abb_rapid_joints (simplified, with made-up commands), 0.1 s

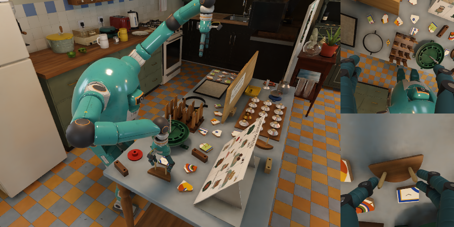R joints 90 92 -78 124 -88 74 71, 401 -317 49, 0 0 -100, -95 32 0, 68, tips 0 -43 145, 12 42 147, -12 42 147. L joints 150 56 -91 63 -55 115 -46, 485 168 454, 0 0 -100, 0 -100 0, 126, tips 0 75 145, 12 -74 147, -12 -74 147. Torso joints 434. Base. Camera 611 -955 803, -21 80 -57, 96 27 1
T_ROB_R: MoveAbsJ [89.7,92.3,-78.3,123.8,-87.8,74.1,71.2], v10, fine, tool0;
T_ROB_R: g_MoveTo 68.3;
T_ROB_R: Set_thumb [0.0,-43.1,145.4];
T_ROB_R: Set_index [11.5,42.3,146.6];
T_ROB_R: Set_middle [-11.5,42.3,146.6];
T_ROB_L: MoveAbsJ [149.9,55.8,-90.9,63.3,-55.2,115.5,-45.8], v10, fine, tool0;
T_ROB_L: g_MoveTo 126.1;
T_ROB_L: Set_thumb [0.0,75.1,145.4];
T_ROB_L: Set_index [11.5,-74.1,146.5];
T_ROB_L: Set_middle [-11.5,-74.1,146.5];
Set_torso [434.3];
Set_base [0.0,0.0,0.0];

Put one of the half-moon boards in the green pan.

T_ROB_R: g_MoveTo 59.9;
T_ROB_R: Set_thumb [0.0,-38.9,145.4];
T_ROB_R: Set_index [11.5,37.3,146.6];
T_ROB_R: Set_middle [-11.5,37.3,146.6];
